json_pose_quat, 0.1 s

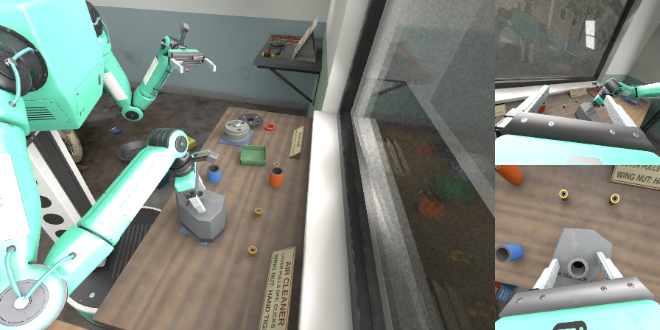R 432 -251 862, 28 -1 -96, -2 -100 0, 75. L 449 105 1117, 44 -90 -7, -89 -44 14, 110. Camera 478 -768 1414, 13 75 -64, 99 -15 2
{"right": {"position": [0.432, -0.251, 0.862], "rotation": [0.002, 0.990, -0.010, 0.142], "gripper": 0.075}, "left": {"position": [0.449, 0.105, 1.117], "rotation": [0.402, 0.647, -0.343, 0.550], "gripper": 0.110}}

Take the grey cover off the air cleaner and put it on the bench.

{"right": {"position": [0.433, -0.251, 0.862], "gripper": 0.035}, "left": {"rotation": [0.402, 0.646, -0.343, 0.550]}}
